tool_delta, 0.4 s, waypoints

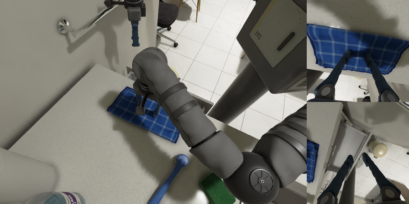R -58 466 606, 0 100 0, -13 0 99, 32. L 9 550 294, 0 100 0, -90 0 43, 50. Camera 1471, 4 86 51, 100 -5 0

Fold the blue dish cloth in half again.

R500500500 L500504507500500500489
